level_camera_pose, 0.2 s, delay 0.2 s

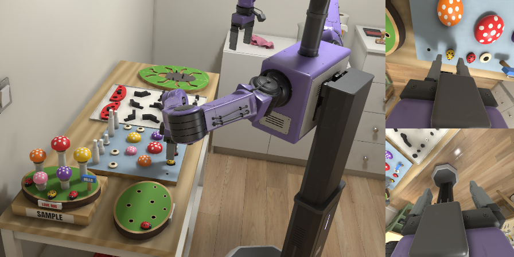R 241 625 1706, 0 100 0, 62 0 79, 94. L -2 912 1320, 0 100 0, 15 0 99, 38. Camera 983, 4 52 85, 100 -8 0
R560656676500600500562500579094 L499728580500600500515500599038

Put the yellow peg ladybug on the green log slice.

L499728581500600500515500599038
